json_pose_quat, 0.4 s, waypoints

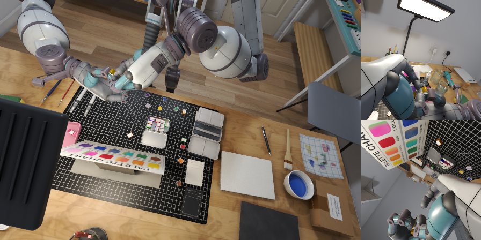R 644 9 232, 7 77 64, 8 63 -77, 8, tips 24 38 134, 26 79 135, 9 54 93. L 645 -6 252, 0 -77 -64, -100 0 0, 2, tips 25 -42 133, 27 -72 135, 9 -56 78. Base. Camera 948 177 654, -49 5 -87, -21 96 17
{"right": {"position": [0.644, 0.009, 0.232], "rotation": [0.904, -0.425, 0.015, -0.049], "gripper": 0.008, "thumb": [0.024, 0.038, 0.134], "index": [0.026, 0.079, 0.135], "middle": [0.009, 0.054, 0.093]}, "left": {"position": [0.645, -0.006, 0.252], "rotation": [0.300, 0.641, -0.640, 0.299], "gripper": 0.002, "thumb": [0.025, -0.042, 0.133], "index": [0.027, -0.072, 0.135], "middle": [0.009, -0.056, 0.078]}, "base": [0.000, 0.000, 0.000]}

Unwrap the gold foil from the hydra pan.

{"right": {"position": [0.641, -0.005, 0.254], "rotation": [0.904, -0.425, 0.014, -0.049], "thumb": [0.024, 0.038, 0.133]}, "left": {"gripper": 0.000, "thumb": [0.026, -0.050, 0.130], "index": [0.029, -0.063, 0.130]}}
